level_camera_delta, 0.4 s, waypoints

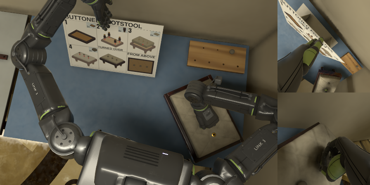R 278 1077 89, 1 100 -1, 63 -2 -78, 0, tips 17 39 105, 21 48 106, 6 43 69, -10 41 61, -21 40 55. L -48 845 439, 88 46 -15, 44 -89 -13, 30, tips 55 -104 75, 27 -144 97, 4 -154 102, -18 -145 98, -40 -123 85. Base. Camera 1236, 0 98 18, 100 0 0

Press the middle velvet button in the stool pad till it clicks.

R500506500500500499501t501509496i500494497m500500495r500501496l500501497 L500501500500500500501t500500500i500500500m500500500r500500500l500501501 B500500500
